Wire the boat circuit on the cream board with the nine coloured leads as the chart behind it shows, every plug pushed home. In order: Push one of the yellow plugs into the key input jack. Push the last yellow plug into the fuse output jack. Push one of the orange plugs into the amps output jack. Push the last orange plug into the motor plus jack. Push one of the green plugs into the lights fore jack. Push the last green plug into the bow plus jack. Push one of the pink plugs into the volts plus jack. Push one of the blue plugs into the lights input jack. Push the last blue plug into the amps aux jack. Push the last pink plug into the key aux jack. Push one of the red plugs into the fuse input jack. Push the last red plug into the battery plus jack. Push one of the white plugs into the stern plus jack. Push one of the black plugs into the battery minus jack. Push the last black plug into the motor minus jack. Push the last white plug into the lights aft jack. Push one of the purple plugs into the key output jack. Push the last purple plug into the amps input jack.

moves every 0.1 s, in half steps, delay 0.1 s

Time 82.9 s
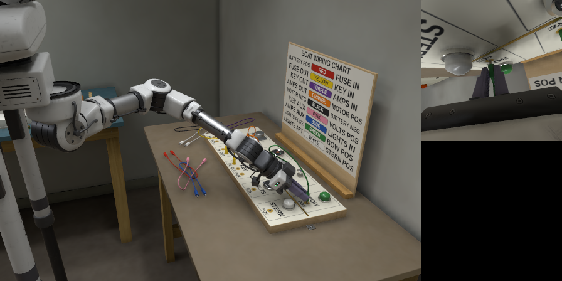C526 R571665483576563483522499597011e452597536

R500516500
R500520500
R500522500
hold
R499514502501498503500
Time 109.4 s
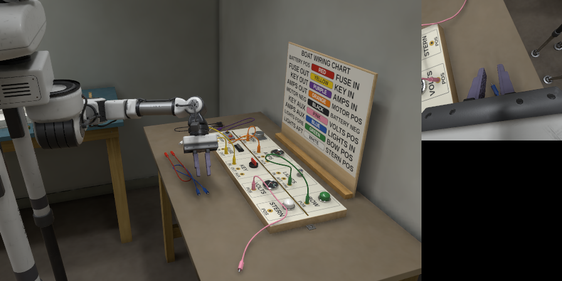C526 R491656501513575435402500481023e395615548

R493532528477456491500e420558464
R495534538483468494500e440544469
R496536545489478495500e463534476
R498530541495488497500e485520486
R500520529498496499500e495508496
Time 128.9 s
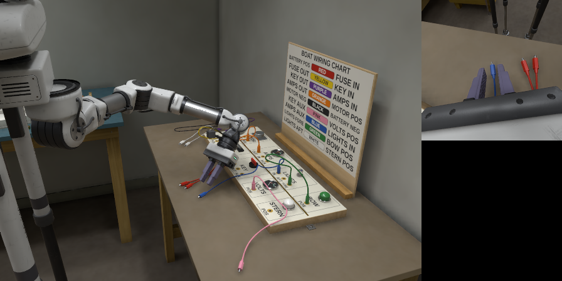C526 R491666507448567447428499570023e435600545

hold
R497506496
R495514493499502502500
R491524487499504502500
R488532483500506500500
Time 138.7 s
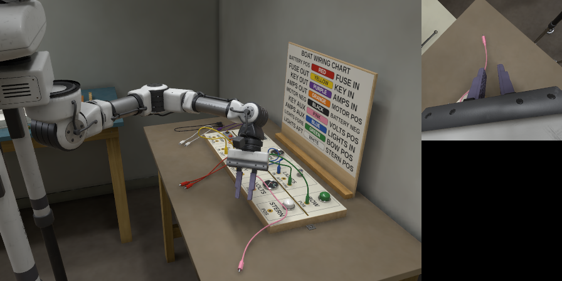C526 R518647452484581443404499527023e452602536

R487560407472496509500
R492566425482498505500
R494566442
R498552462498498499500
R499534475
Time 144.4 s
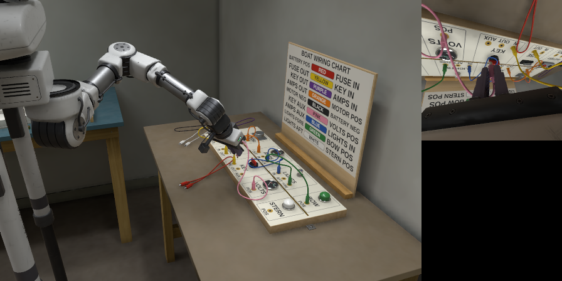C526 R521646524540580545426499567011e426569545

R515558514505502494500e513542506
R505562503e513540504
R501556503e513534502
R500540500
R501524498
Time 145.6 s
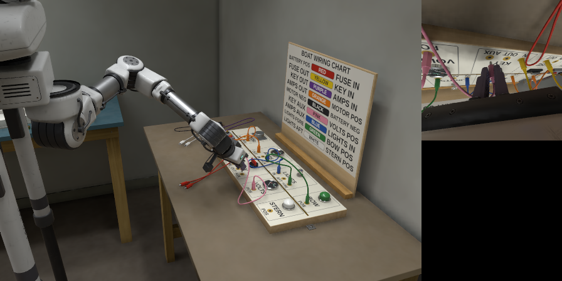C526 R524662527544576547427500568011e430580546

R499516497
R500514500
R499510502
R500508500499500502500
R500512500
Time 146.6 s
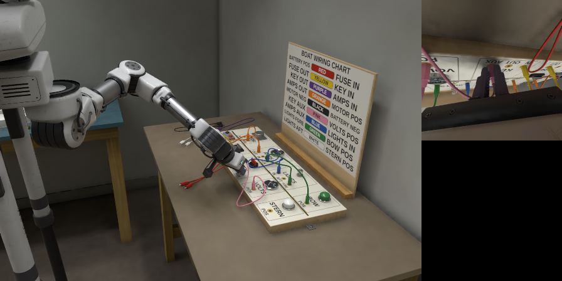C526 R524666527545575548427500568011e430584546

hold
hold
R498508499
R498504499499500502512e500492500
hold
R498502499
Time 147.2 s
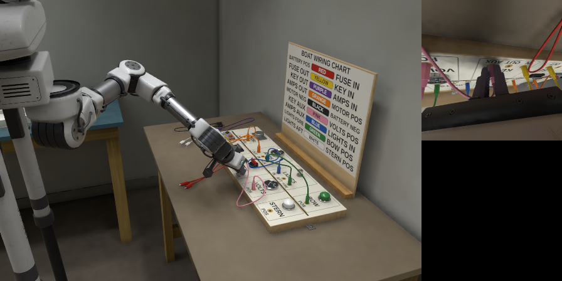C526 R524666527545576548427500568011e430584546

hold
hold
hold
hold
R497496496
R493488492
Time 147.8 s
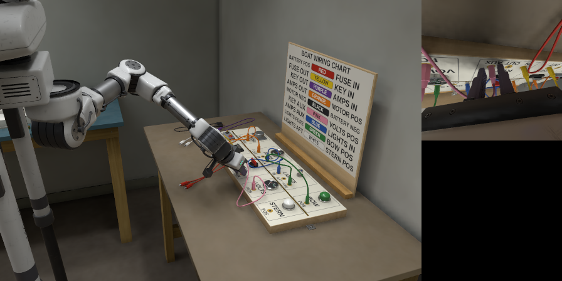C526 R524667527544576548427500568023e431583546

R485476486499500502500
R476464480496502505500
R465458476488504512500e470458503
R457458479480504519500e461452503
R447460486471506528500e453450502
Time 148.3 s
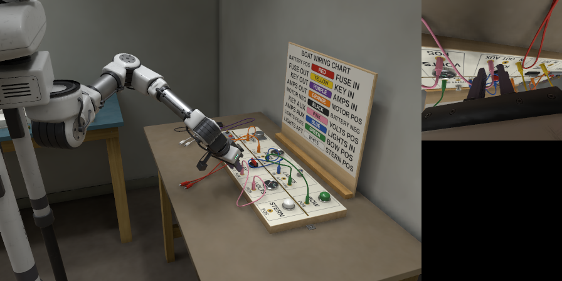C526 R518659523541581543428500569023e427578547

R441462485465508536500
R438466481460508541500
R438476472458508542500
R437488465460510543500e485504504
R435498460459510545500e496514505
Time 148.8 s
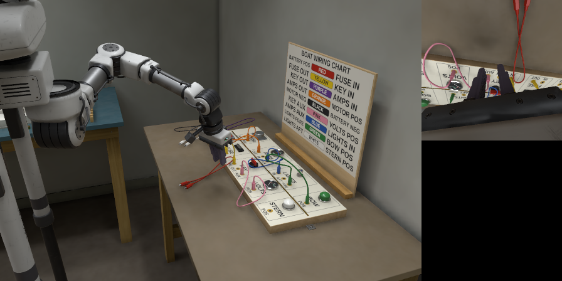C526 R503651518513598513432499574023e416570547

R434504457461510545500e506526505
R436510458461508545500e515536505
R441520465462510546500e522538504
R446528474464510547500
R452540484465508545500
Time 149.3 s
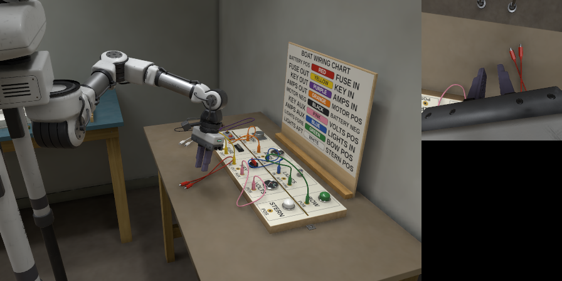C526 R487654509474595481439499579023e418576549

R459546494468508544500
R465546512473508538500
R471538528482506529500
R479526550490502517500
R483516563496502509500e497508501
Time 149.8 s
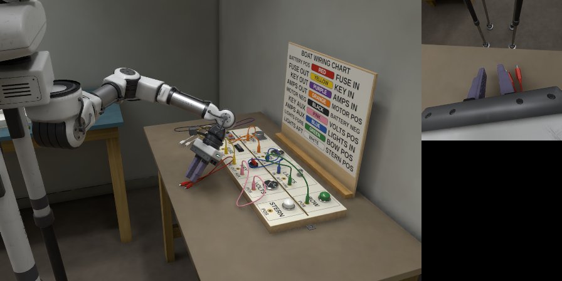C526 R478664510444575464444499583023e425590548

R488510567e495498502
R492508558
R495504542500500500500
R498504528
R498502513
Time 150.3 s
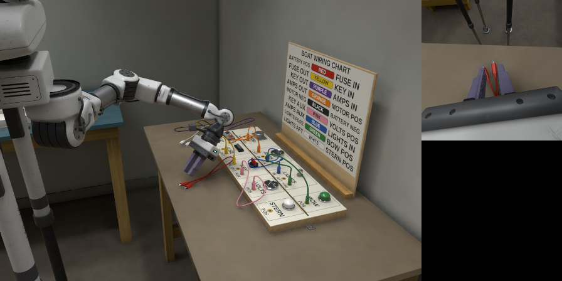C526 R476666524442573462445499583023e424592549

hold
hold
hold
R494506495
R485512490500502500500
R473522483500504500500
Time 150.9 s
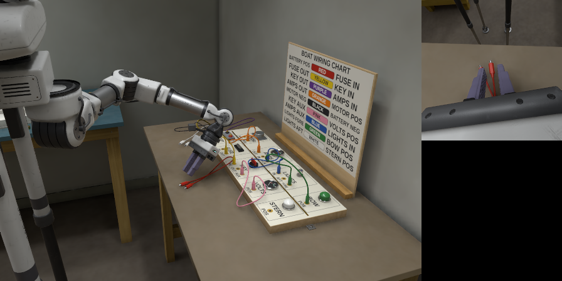C526 R475666525442573463445499583023e424592549

R469528481500504500500
R476532484
R490528493500502500500
R504520502e510504498
R512514508
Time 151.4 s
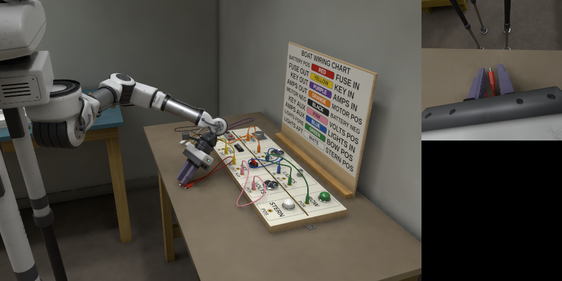C526 R470673521441573464447499585023e420595550

R514510509
R512508508
hold
hold
R504506502501500498478
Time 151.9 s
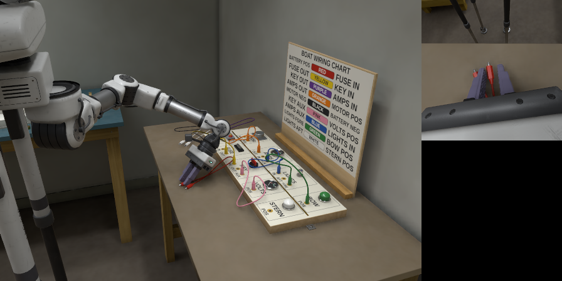C526 R472675523441572464447499585022e423596549

hold
hold
hold
hold
hold
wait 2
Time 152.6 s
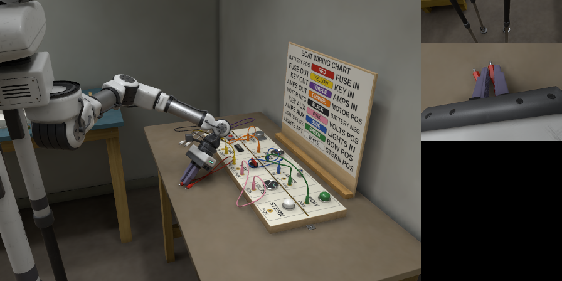C526 R472675523441572464447499585011e423596549

R498494499
R492482498
R477464498502502496500
R459454503503504493500
R436460518510510485500
R422476538514516476500e387444508
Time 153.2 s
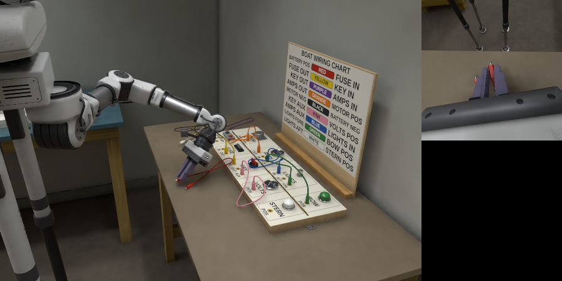C526 R468669523443575466448499586011e417592550

R434490564520522463500e385448500
R464496589522526455500e388456493
R493500612522528449500e395476488
R508498628519528447500e397490484
R519496631518528444500
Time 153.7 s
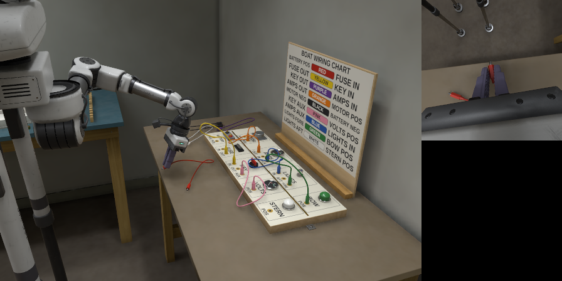C526 R456666540466593488465500594011e390581550

R528492627516528443500
R549488606514528442500
R571484583510528443500e460546490
R600478555506528441500
R620472537503528442500
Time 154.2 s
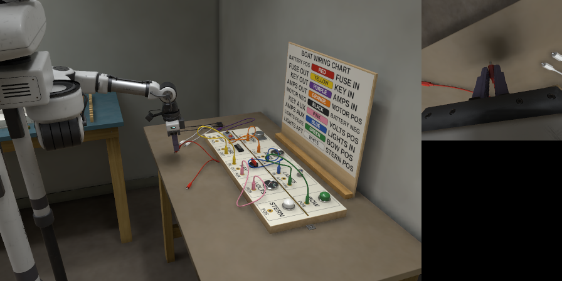C526 R466663568512599501489500599011e371588546

R632468525500528440500e526580506
R635468520497528441500e539582506
R626474518495526445500e549584504
R613484514493522450500e559586502
R586506510493516463500e553576496
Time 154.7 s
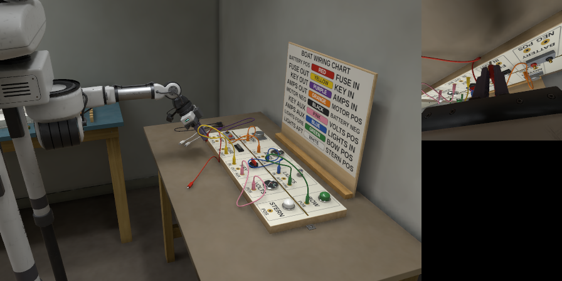C526 R496656575557582492514500599011e378606547

R559530506494512475500e543562494
R532540502497506488500
R513536500498502495500
R504520497
hold
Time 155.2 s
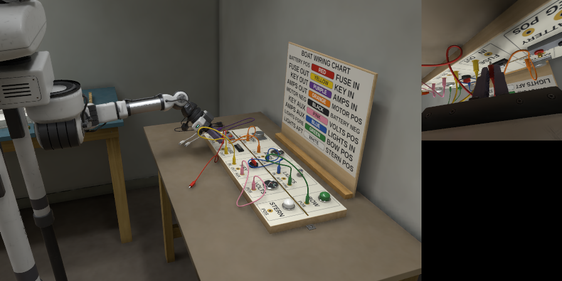C526 R509662577570569483523500597011e386620546

hold
hold
hold
hold
hold
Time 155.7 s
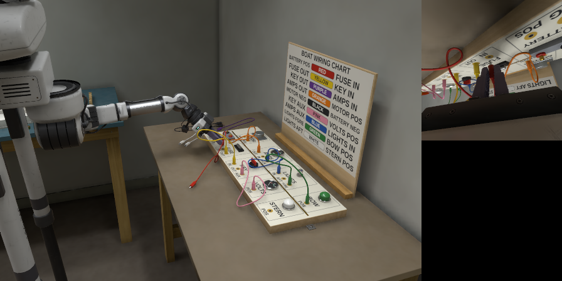C526 R509663576570569483523500597011e386620546

R500508500
R500514500
R501516498
R500512500
R500510500
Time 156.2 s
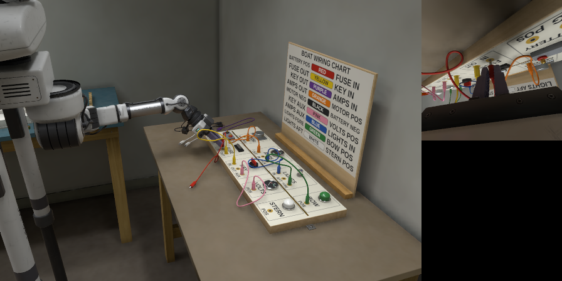C526 R509665576570569483523501597011e387621545

R500510500
R500512500499500502500
R498518499
R499520497
R501520498
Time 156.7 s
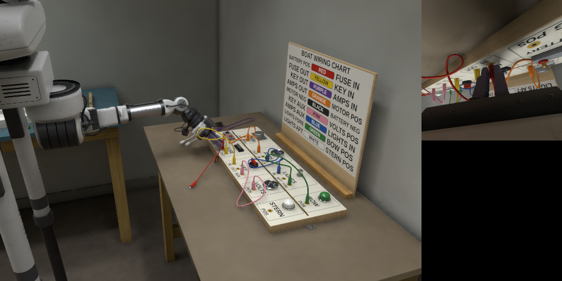C526 R509667576570569483523501597011e387623545

R501516498
hold
hold
R500510500
R500504500499500502512
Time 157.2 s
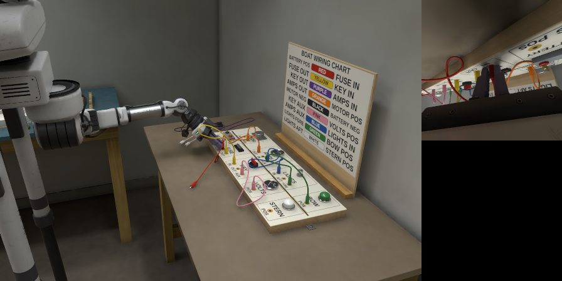C526 R509667576571568483523500597011e387624544

hold
hold
hold
hold
hold
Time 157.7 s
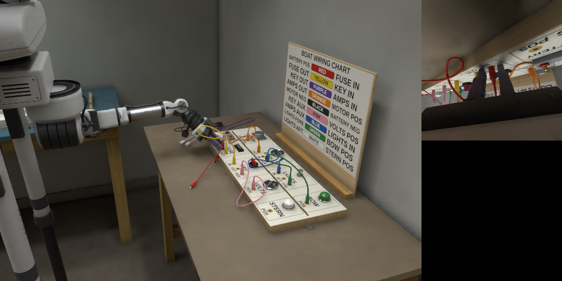C526 R509668576571569483523501597023e387624544

R500498500
R495494502
R488486503e488484503
R471474506501498503500e474476503
R459466507503494508500
R448464506503486517500
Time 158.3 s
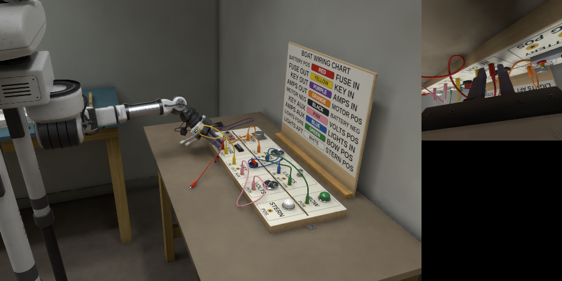C526 R507665577570569483522501597023e385621545

R445464503503480526500
R438466499502472537500
R433468497503466546500e481390513
R433474488501462549500e497384512
R436482476496462549500
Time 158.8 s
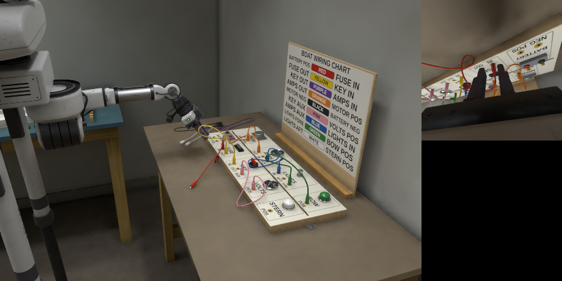C526 R492657578553585498503501600023e376603547

R441494461492462549500
R445504449490462548500
R447508439486460549500e538442505
R447510435482460547500e542454505
R451510435480460546500e548466505
